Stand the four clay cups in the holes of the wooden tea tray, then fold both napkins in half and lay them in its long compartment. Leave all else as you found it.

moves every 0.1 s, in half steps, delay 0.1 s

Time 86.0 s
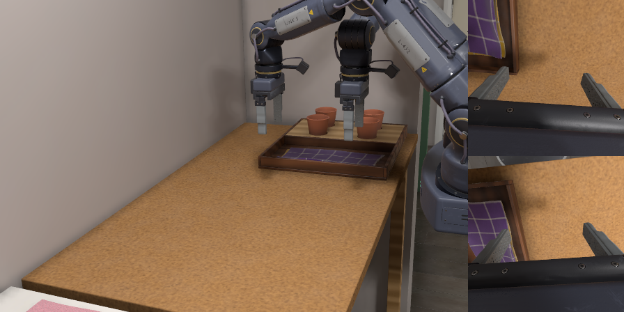C518 R567599586500600501461500408109e605517650 L518599607500600500461500408110e569514553

done
